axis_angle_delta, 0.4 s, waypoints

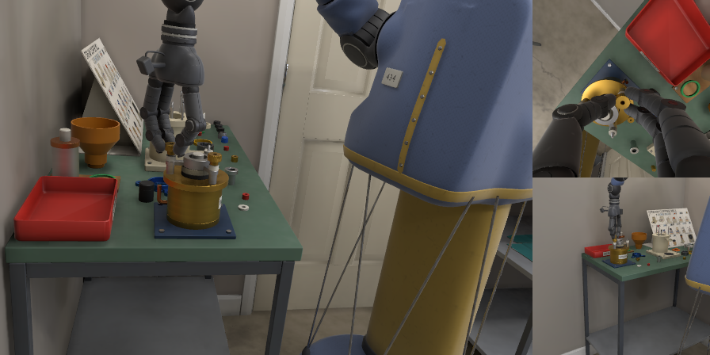R 713 -30 161, 0 -1 -100, 37 -93 1, 12, tips 0 -19 176, 15 15 178, -15 16 178. Camera 1015 742 400, -53 -78 -33, -85 52 13

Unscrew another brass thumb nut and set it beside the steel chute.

position: -0.2 -0.1 0.1; rotation: 0.01 0.01 1.00 47.3; gripper: 0.0; thumb: 0.0 1.0 -0.4; index: 0.0 -0.8 -0.3; middle: 0.0 -0.8 -0.3
